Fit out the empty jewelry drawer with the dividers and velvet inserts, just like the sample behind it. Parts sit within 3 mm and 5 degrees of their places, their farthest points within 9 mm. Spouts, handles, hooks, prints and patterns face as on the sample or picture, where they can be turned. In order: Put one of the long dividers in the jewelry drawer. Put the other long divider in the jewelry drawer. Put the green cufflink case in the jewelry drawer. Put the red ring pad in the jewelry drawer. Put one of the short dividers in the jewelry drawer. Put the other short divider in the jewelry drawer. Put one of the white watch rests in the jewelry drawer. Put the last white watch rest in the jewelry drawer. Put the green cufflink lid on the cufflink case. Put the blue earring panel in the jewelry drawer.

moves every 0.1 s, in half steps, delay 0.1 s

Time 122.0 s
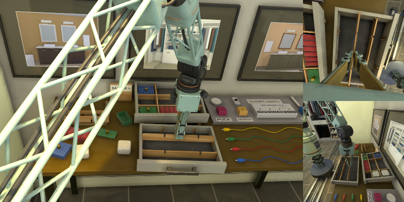C535 R545700469499600499502499400003e508529401

R498530499
R498522499
R500512500
hold
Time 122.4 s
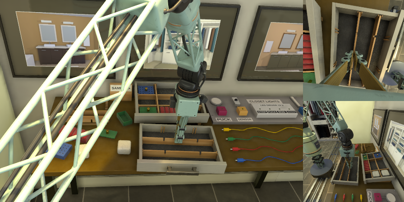C535 R545704469498600499502500400003e508531402

hold
hold
R500500500500500500500
hold
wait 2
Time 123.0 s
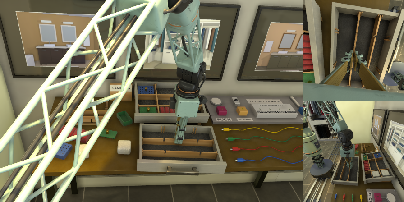C535 R546705469499600500502500400003e508531402

R500500500500500500520
hold
hold
hold
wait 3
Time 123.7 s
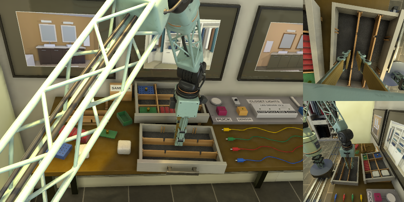C535 R546705469499600500502500400026e508531402

hold
R500494500
R500478500
R498458499
R498434499
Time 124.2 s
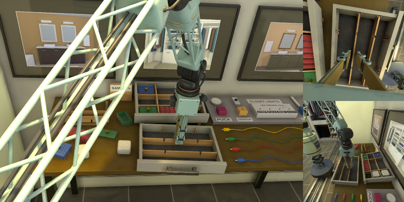C535 R546701469500600500502500400026e508530401

R499420502
R494412504499498502500
R479424514499494502500
R448450529497488501500
